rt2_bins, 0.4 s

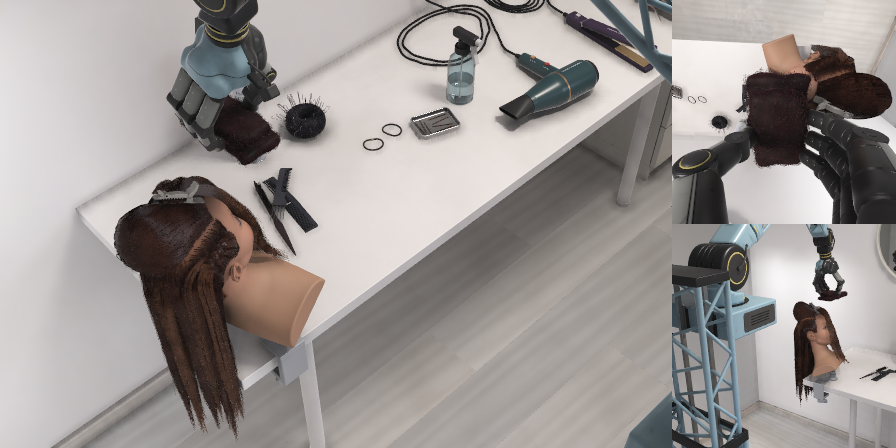R 931 139 1251, 26 0 -97, 1 100 1, 61, tips 0 -46 176, 30 35 178, 0 38 178, -30 34 177. Camera 25 647 2094, 54 -42 -73, -66 -75 -6

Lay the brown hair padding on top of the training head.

0 127 189 129 129 128 122 178 128 128 128 128 128 128 128 128 128 128 128 128
